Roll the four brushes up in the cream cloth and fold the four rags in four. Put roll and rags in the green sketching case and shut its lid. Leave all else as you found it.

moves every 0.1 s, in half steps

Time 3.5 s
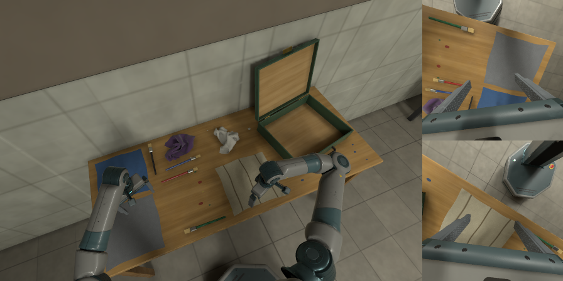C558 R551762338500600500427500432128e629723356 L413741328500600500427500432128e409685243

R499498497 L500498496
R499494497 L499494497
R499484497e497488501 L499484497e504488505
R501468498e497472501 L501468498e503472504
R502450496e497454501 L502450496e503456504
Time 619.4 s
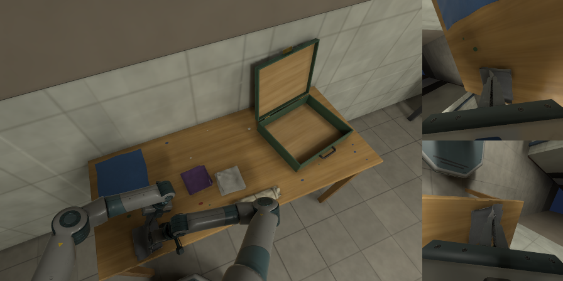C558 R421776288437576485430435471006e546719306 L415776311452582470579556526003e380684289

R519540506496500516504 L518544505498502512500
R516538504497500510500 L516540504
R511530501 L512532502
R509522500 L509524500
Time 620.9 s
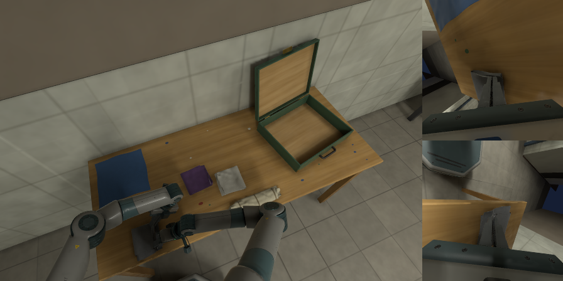C558 R424784289432572483433431472006e553720301 L417784312448580469577559525003e391691287

hold
hold
R499498497500500500508 L499498497500500500510
L499498497500500500504
R499498497500500500510
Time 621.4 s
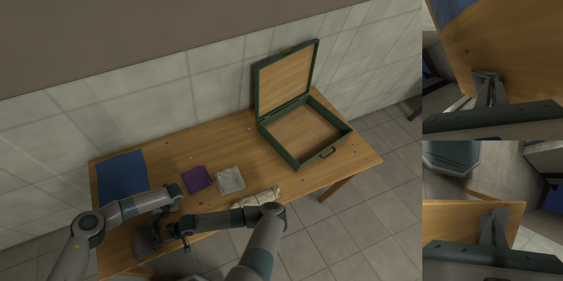C558 R424784289432572483434431472016e553720301 L417784312448580469577559525013e391691287

R501498498500500500504 L499498497500500500497
hold
R499498497500500500497
hold
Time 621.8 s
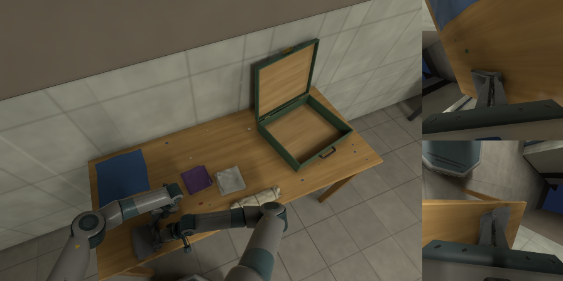C558 R424784289432572483434431472006e553720301 L417784312448580469577559525010e391691287

R498498499500500500504
R498498499500500500509 L499498497500500500506
L501498498
R501498498502500496503 L503498499501500498500
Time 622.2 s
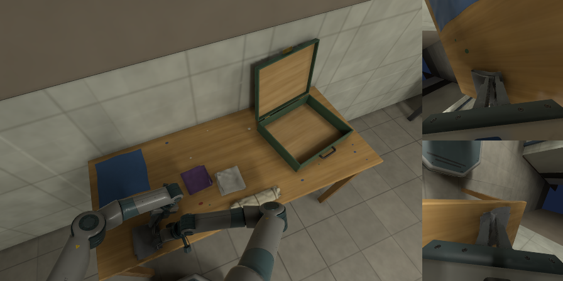C558 R424784289432572483434431472018e553720301 L417784312448580469577559525016e391691287

R505500498505500491500 L506500501505500491500e491488504
R511500501508500482500 L510500503507498483500e473486503
R517502502511500472500 L514500503508498477500
R518504505513502464500e453494531 L519502503510498474503
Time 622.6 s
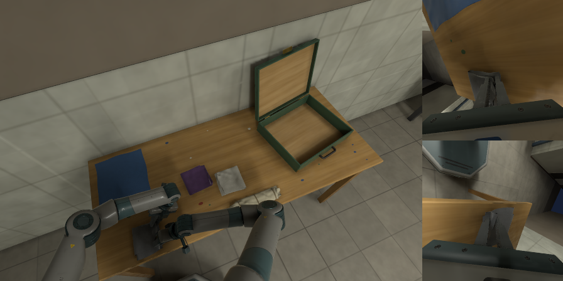C558 R426784290440579486427439469018e551720303 L419785313456585472582551527016e387689288

R518506505514502458500 L519504503509498475500
R519506506516502459500 L520504504508498477500
R523504508514502462500 L522502505507498479500
R527500508513502468500 L526498507506500481500
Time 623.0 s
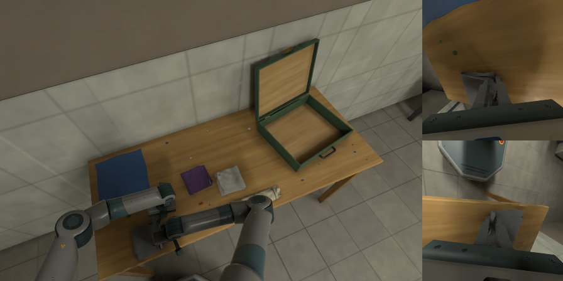C558 R429785291459591494415460466018e541719308 L423785314468591475587539530019e381689288

R529496509509502475500 L529494509507500483497
R529488505507502479503 L528486511508498482503
R524470502508500477500 L522470510507498479500
R516452495509500475509 L512450511509498475507
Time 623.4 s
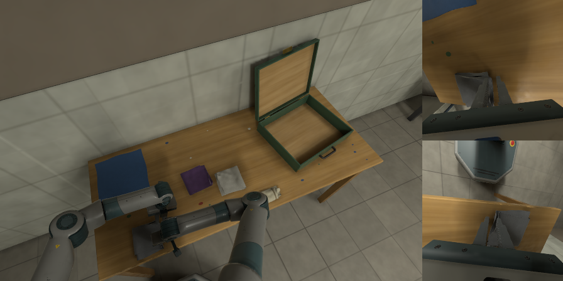C558 R434783292471596499410473465029e537718311 L428783316478595479590528532029e377688287

R508432489511500472500 L500432512510498474500
R502422483511502472505e411470547 L493422512511498472504e417456493
R502424480510502474500 L489424512510498474500
R501436482508502477500 L490436510507498479500
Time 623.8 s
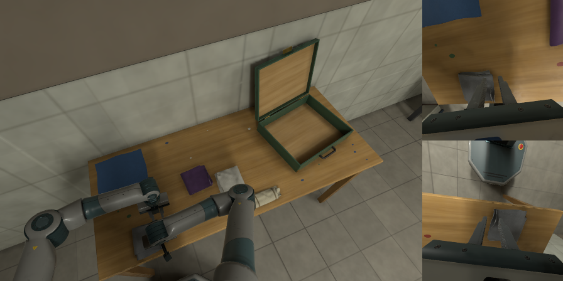C558 R435771290486599505407488465034e524714318 L426771318493599485593512534033e363681286

R501460487 L495460504503500486500
R501480494502500492500 L500480500
hold
hold
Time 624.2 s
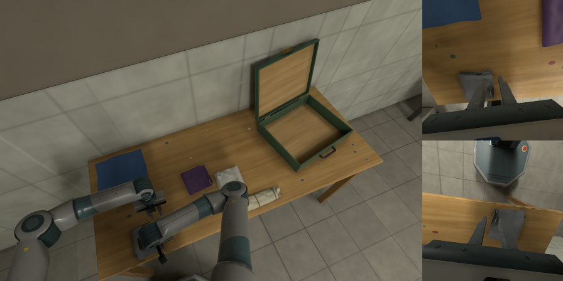C558 R435768289490599506407493465034e518712320 L426767319497599486594508534033e358679285

R499498497
hold
B504500500
B514501500
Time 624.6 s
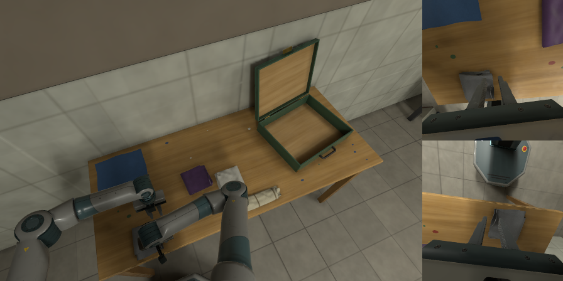C558 R435767290490599506407493465034e517712321 L426767320497599486594508534033e358679286

L497500501 B526501500
B536501500
B542501499
B544502499
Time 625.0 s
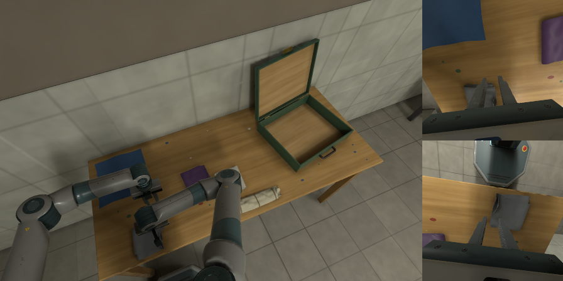C558 R428768306491599506407493465034e512712334 L420768336497599486594508534033e353679299

B540502500
B533501500
B522501500
B510501500
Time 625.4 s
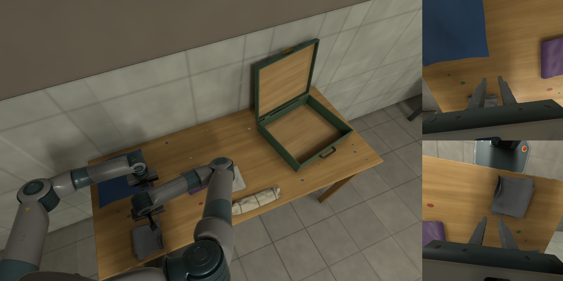C558 R423768317491599506407493465034e506712347 L415768347497599486594508534033e347679312

hold
hold
hold
hold
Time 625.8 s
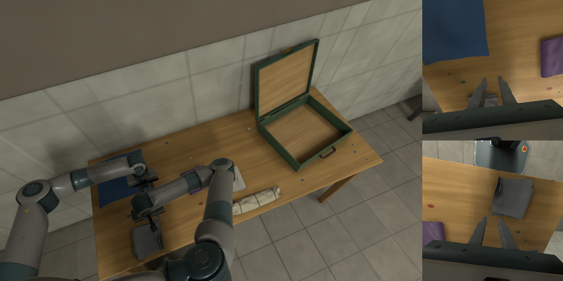C558 R424767316490599506407493465034e506712347 L415767346497599486594508534033e347679313

hold
hold
hold
hold
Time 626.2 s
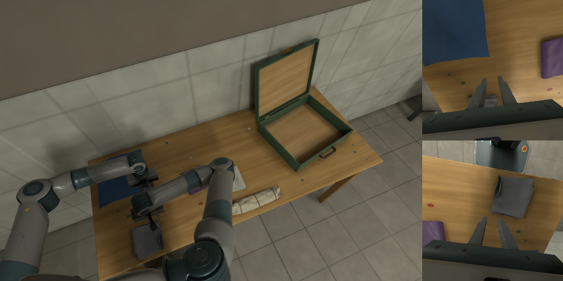C558 R424768317491599506407493465034e506712347 L415767347497599486594508534033e347679313

hold
hold
hold
R498498504501492498500 L484498496502492501500
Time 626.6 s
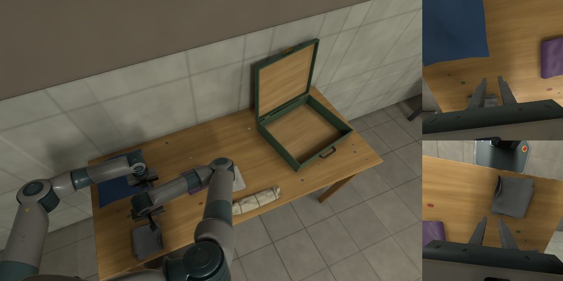C558 R424768317491599506407493465034e506712347 L415767347497599486594508534033e347679313

R496498511499484497500 L469498494504482500500
R496498520500474496500 L448498494506470501500
R495498527498466495500 L435498494507462499503
R493498530498462495500 L426498494508456502500
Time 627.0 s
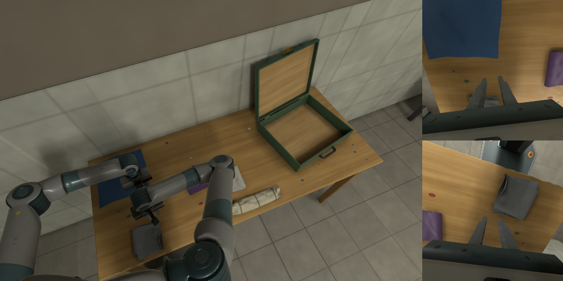C558 R423768320492600504413495451034e506709349 L407767346499599489587507550036e340679310

R493498533498460495503 L423498494508454502500
R493498533499460493500 L423498494508454502500
R494498531499460493500 L423498494509454500500
R493498533499460493500 L424498493509454500500e431496460
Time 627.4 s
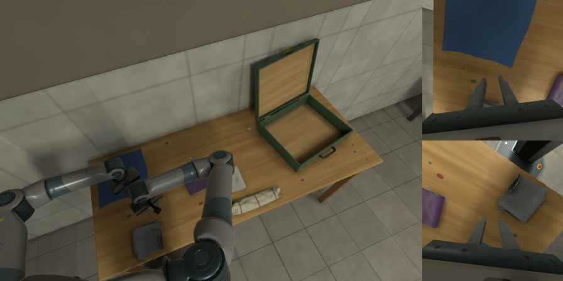C558 R422768326495600502426498432037e505704351 L394767345500600494570504571036e327679304

R494498531498460495500 L422498492508454502500e434494459
R495498534498460495500 L421498493508454502500e438494459
R495498534498460495500 L424500493508454502500e442496459
R489500537500458496500 L426500494506456501500
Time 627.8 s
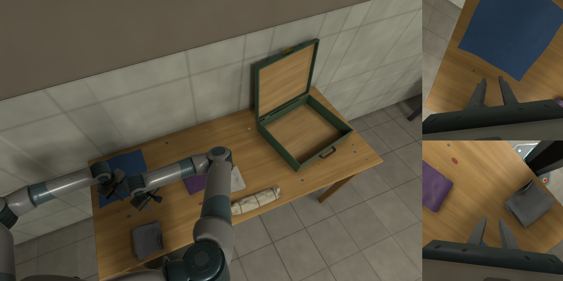C558 R421768332498600500444499417037e504700354 L381768344500600499549501587036e317678297

R484502537500456496500 L431502492504456502500
R480504541501456498500 L437504490502458501500
R474504543501454498500 L442506489502458501500
R473506545500454500500 L445506488502458501500
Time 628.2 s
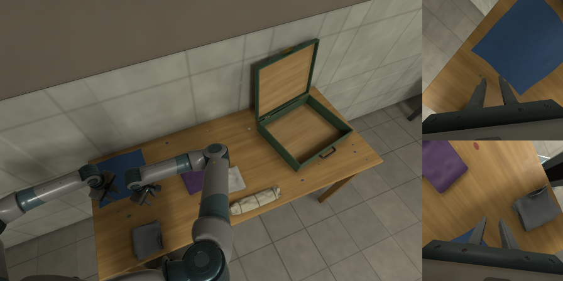C558 R417769339500600500467500406037e501696355 L370768343500600500526500596036e309678290

R472506546500454500500 L447506489500458500500
R472506546502454501500 L447508489500458500500
R471506545502454501500 L447508489500460500500
R471508545502454501500 L447508489500460500500
